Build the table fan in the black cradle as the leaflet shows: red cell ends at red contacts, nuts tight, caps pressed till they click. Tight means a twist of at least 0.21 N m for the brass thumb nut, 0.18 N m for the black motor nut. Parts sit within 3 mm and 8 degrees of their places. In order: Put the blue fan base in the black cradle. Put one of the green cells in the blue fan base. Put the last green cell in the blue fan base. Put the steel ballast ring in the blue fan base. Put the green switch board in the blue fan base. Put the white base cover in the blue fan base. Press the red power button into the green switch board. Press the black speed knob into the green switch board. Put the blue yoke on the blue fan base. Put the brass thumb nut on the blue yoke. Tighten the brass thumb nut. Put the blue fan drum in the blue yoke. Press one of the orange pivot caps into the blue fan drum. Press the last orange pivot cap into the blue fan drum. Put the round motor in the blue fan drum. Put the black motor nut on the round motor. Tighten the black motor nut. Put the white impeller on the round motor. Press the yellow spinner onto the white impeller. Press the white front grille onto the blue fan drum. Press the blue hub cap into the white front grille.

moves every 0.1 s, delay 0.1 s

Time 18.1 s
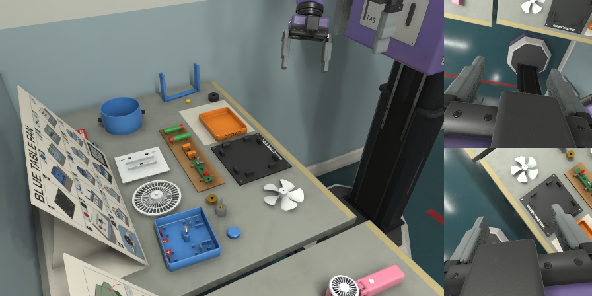C538 R555610471498585448401492490094e572502555 L564568418500600500453500588094e647520403

R509533565534474503500e505499491
R500525562532478504500e504500492
R493518557528482505500e504500493
R490511548524486505500e504500494
R490506537518490504500e503500495
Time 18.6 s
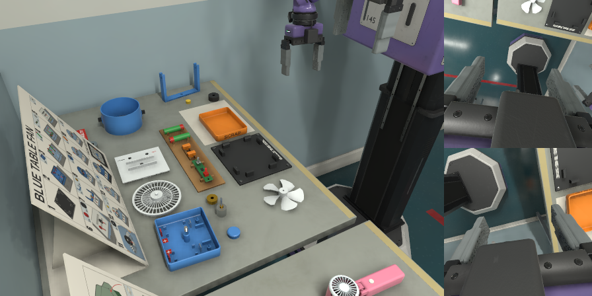C538 R556621496503599488409498458094e574502553 L564569418500600500453500588094e647520403

R493503525513494503500e502500496
R496501514507497502500
hold
hold
hold
